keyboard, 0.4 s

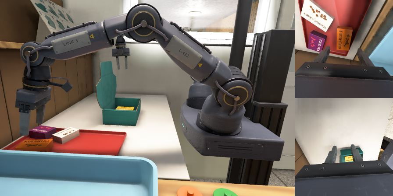R -160 83 1115, 9 100 -4, 99 -9 -5, 40. L -356 226 493, -20 98 -3, 12 0 -99, 80. Base. Camera 323, 1 25 97, 100 -3 0

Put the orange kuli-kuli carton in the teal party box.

L> a2 f2
